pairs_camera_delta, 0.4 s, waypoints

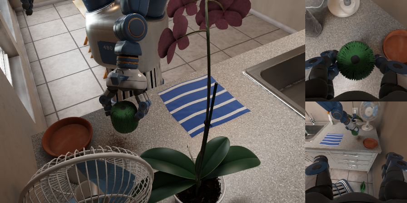R -352 -341 795, 53 82 -23, -84 46 -29, 115, tips 0 -72 116, 15 70 117, -15 70 117. L -76 24 653, -8 98 16, -98 -11 18, 63, tips 0 44 116, 15 -42 117, -15 -42 117. Camera 1505, -5 -70 -71

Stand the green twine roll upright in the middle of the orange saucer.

R: position x=+0 y=+0 z=+0 | L: position x=-153 y=+11 z=+9 rotation rx=+0.7 ry=+11.0 rz=+11.6 grip=-15 thumb thumb_x=+0 thumb_y=-17 thumb_z=-3 index index_x=+0 index_y=+14 index_z=-3 middle middle_x=+1 middle_y=+14 middle_z=-3
